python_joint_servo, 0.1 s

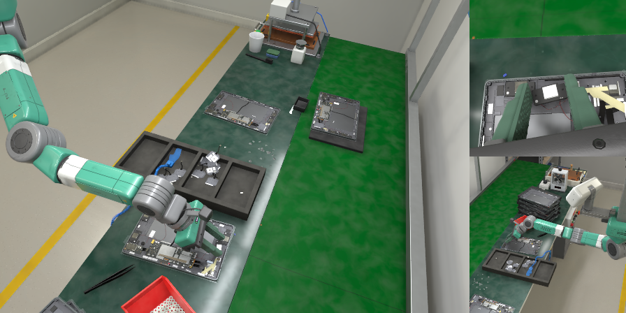R joints -134 -61 121 54 61 -53 163, 740 -211 30, 67 15 -73, 21 -98 0, 36. Torso joints 21. Base. Camera 871 -642 807, -18 68 -71, 94 33 8
arm.servo_j([-2.343, -1.069, 2.106, 0.947, 1.062, -0.926, 2.842])
arm.gripper.move(0.036)
torso.move(0.021)
base.move(0.000, 0.000, 0.000)

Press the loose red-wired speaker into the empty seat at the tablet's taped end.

arm.servo_j([-2.389, -0.998, 2.228, 0.986, 0.834, -0.928, 3.007])
arm.gripper.move(0.032)
